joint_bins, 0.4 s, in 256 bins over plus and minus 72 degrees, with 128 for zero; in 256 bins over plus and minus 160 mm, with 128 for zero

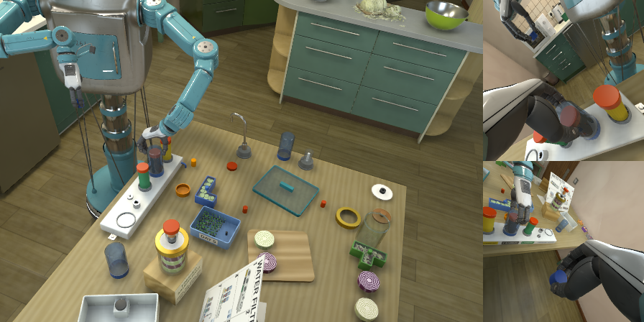R joints 84 18 -85 125 47 -95 86, 376 12 279, 0 0 -100, 96 28 0, 22, tips 15 25 124, 21 63 125, 4 62 125. L joints 78 51 -94 70 126 -69 -92, 472 292 151, 0 0 -100, 14 99 0, 51, tips 15 -14 124, 21 -80 125, 3 -80 125. Torso joints 438. Base. Camera 1531 534 1146, -72 6 -69, -1 100 9

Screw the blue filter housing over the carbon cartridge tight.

128 128 128 128 128 128 128 20 128 128 128 128 128 128 128 128 128 133 97 119 89 118 81 56 97 129 127 127 128 127 129 128 127 128 127 128 128 128
